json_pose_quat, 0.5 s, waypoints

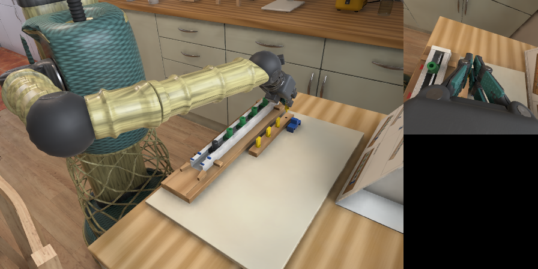R 570 420 103, -16 70 -70, 98 21 -1, 5. Base. Camera 1089 -270 587, -67 45 -59, 60 79 -8
{"arm": {"position": [0.570, 0.420, 0.103], "rotation": [0.303, -0.581, -0.717, -0.239], "gripper": 0.005}, "base": [0.000, 0.000, 0.000]}

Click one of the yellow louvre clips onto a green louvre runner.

{"arm": {"position": [0.555, 0.415, 0.132], "rotation": [0.257, -0.692, -0.610, -0.288], "gripper": 0.000}}
